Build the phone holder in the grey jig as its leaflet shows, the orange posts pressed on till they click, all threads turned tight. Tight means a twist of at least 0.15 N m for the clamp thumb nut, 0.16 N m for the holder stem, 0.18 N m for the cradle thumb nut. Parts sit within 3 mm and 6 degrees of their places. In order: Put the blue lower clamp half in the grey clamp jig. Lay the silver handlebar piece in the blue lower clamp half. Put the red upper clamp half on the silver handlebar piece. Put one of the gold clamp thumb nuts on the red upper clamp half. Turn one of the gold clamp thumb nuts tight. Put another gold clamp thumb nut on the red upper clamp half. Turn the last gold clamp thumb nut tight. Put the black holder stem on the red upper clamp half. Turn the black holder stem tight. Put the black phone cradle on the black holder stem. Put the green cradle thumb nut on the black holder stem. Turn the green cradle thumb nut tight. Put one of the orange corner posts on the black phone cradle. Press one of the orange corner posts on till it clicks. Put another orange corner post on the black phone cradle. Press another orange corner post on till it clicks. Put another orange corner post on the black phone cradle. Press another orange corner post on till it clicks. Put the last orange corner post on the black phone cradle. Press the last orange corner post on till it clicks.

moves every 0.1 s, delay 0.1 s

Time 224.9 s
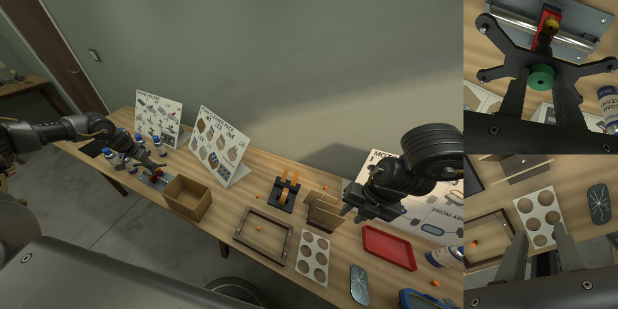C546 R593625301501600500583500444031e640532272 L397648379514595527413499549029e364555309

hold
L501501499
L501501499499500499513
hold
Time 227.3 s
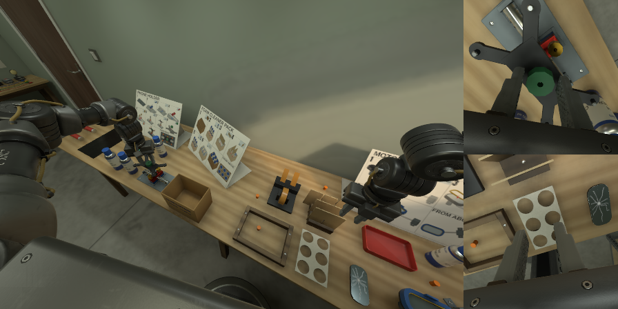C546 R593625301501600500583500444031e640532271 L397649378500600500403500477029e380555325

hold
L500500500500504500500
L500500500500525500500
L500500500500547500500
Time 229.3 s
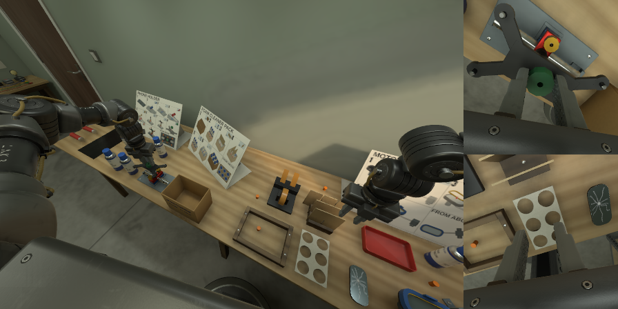C546 R593625301501600500583500444031e640532271 L397649379499600500595501470029e382551326

L500501498499560500500
L500501498499559499500e501501500
L499501498499559499500
L500500498499560499500e501501500
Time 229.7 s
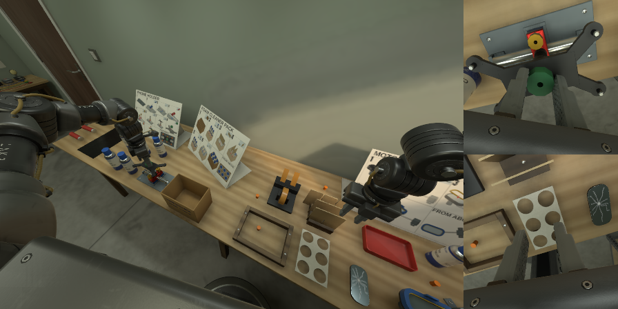C546 R593625301500600500583500444031e640532271 L397649379499600501537501407029e381550326

L500500498499560500500
L499500498499554500500
L499500499499534500500
L499500499499513500500
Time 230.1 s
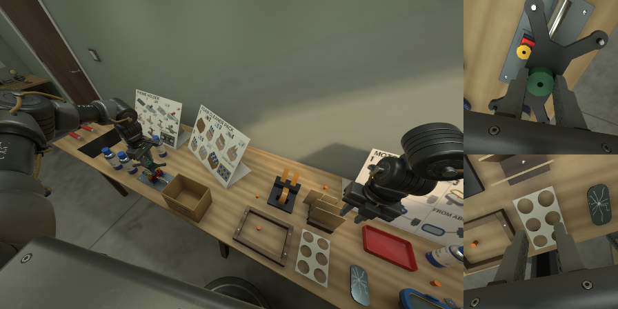C546 R593625301500600500583500444031e639531271 L397649378500600501464501407029e381549326

hold
hold
L499500499499500500513
hold
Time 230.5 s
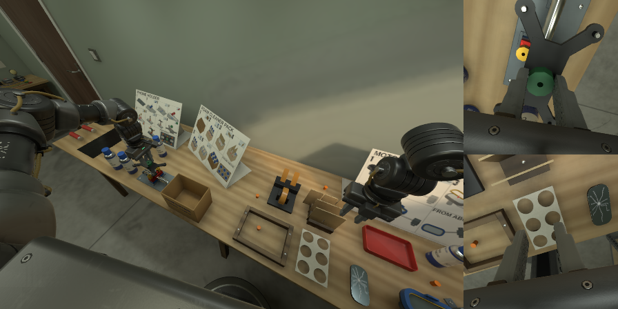C546 R593625301500600500583500444031e640531271 L397649378500600500462500407029e382549326

hold
L501500500
L501500500500496500500
L501500500500476500500
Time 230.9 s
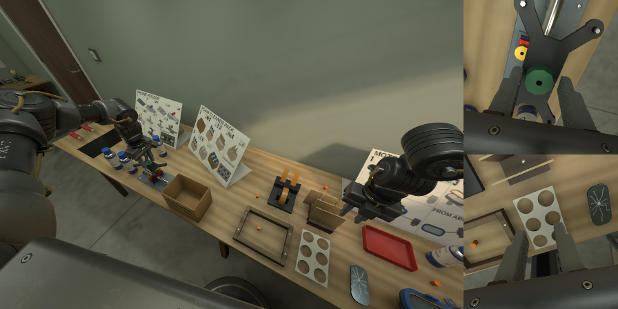C546 R593625301501600500583500444031e640531271 L397649378500600500465500406042e382549326

L500499500500455500500
L500499500500446500500
L500500500500444501500
L499500500500443501500
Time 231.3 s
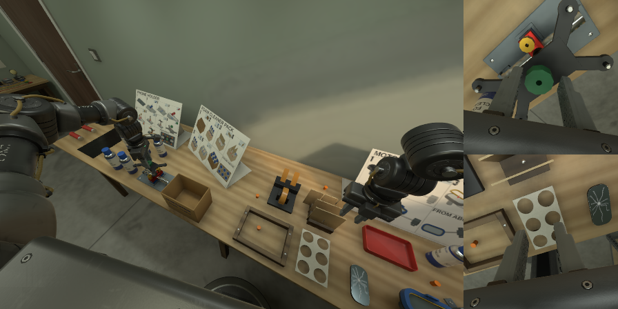C546 R593625301501600500583500444031e640531271 L397649378500600500537500407042e381552326

L500500500500443500500
L500500500501443500500
L500500500501443500500
L500500499500444500500
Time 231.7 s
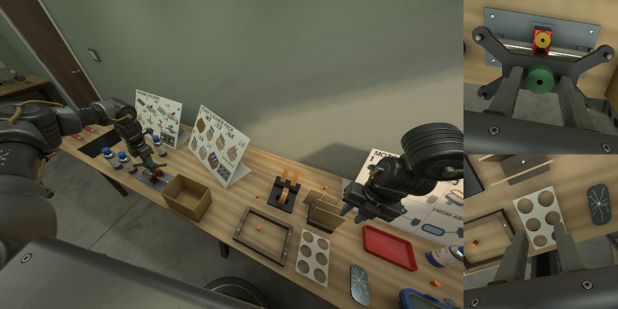C546 R593625301500600500583500444031e640531271 L397649378500600500594500467042e380556325

L500500499500444500500
L500500500500444501500e501501500
L500500500500444501500
L501499501500444500500e501499500
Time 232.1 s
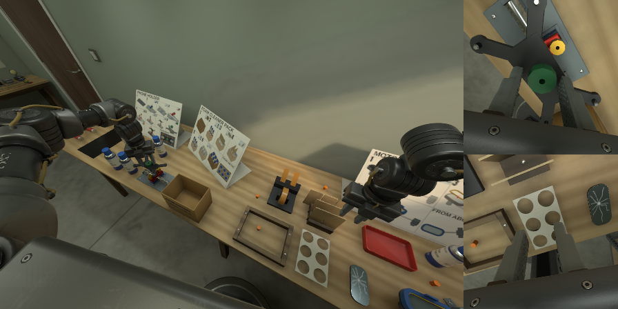C546 R593625301501600500583500444031e640532271 L397649378499600500588501548042e380559325

L500500499500443500500e500498500
L500499500500444500500
L500500500500444500500e501498502
L500501500500443501500
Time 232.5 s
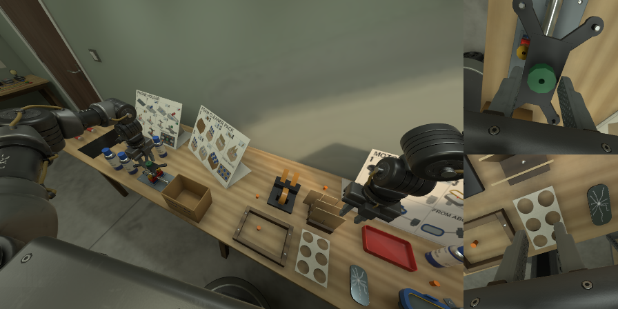C546 R593625301501600500583500444031e640532272 L397649378500600500522500598042e380558325

L500499500500444501500e501499501
L500500499500444500500
L500499500501444500500e499498501
L500500500500444500500
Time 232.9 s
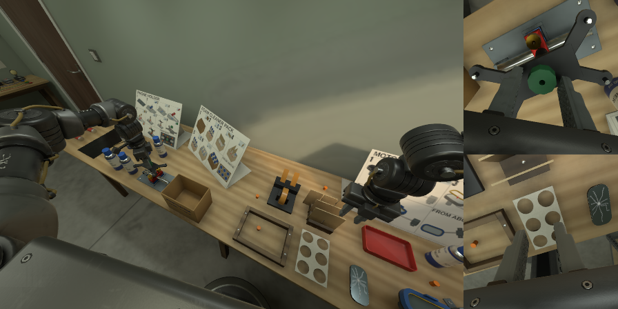C546 R593625301500600500583500444031e640532271 L397650378500600500442500581042e379559325

L500499500500444500500e500500499
L500500499500443500500e499499499
L500500500500444500500
L500500500500444500500e501498502
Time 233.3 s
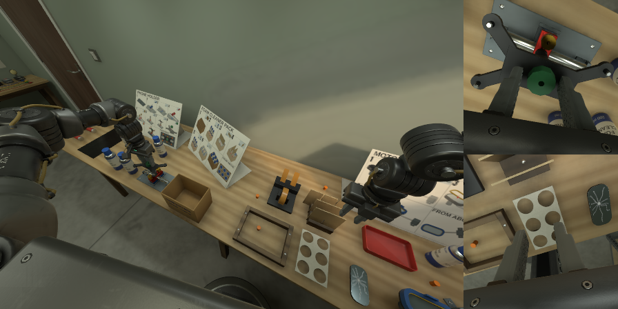C546 R593625301500600500583500444031e640532271 L397649378500600500400500510042e379559324

L500500500500448501500
L500499500500468500500
L500500499500488500500
hold
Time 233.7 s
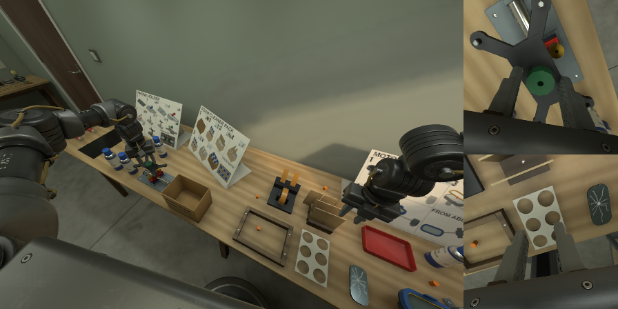C546 R593626301500600500583500444031e640532272 L397650378500600500408500461042e380559325

hold
L500500500500500500460
L500500500500500500460
L500500500500500500460
L500500500500500500460
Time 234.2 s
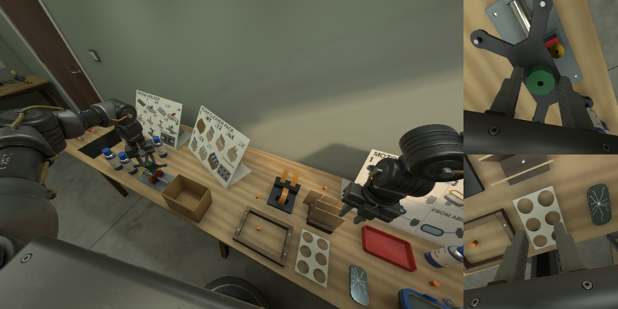C546 R593626301500600500583500444031e640532272 L397650378500600500408499461029e380559325

hold
hold
L500500500500504500500
L500500500500524500500
L500500500500544500500
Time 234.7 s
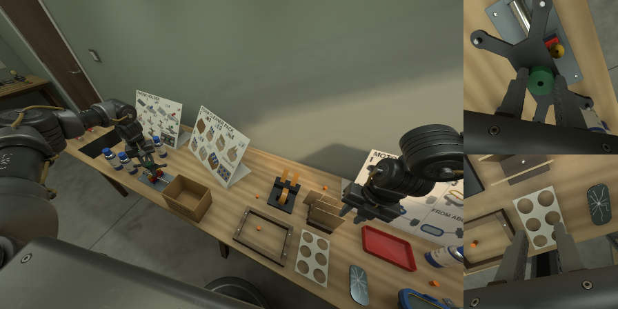C546 R593626301500600500583500444031e640532272 L397650378500600500406499467029e380559325

L500500500500554500500e501492501
L500500500500556500500
L501500500499556500500
L501500500499556499500
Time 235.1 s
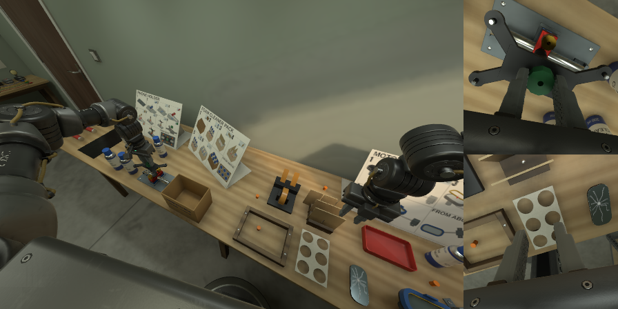C546 R593625301501600500583500444031e640532272 L397649378499600500410499544029e380556325

L501500499499556499500e502492502
L501500499499556499500
L501500499499556500500
L501500499499556500500
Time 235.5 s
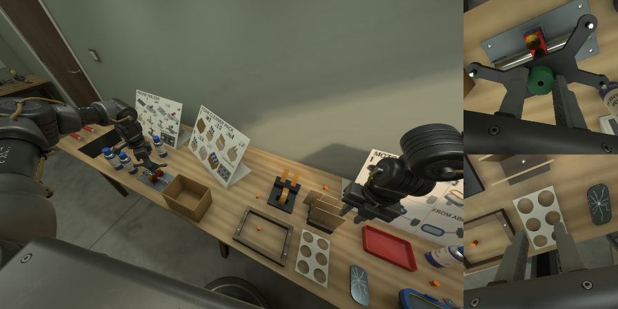C546 R593625301501600500583500444031e640532271 L397649379499600500473499596029e381552326

L501500499499556499500
L501501499498556499500e501501502
L501501498499555500500
L500501498499556500500e499502500
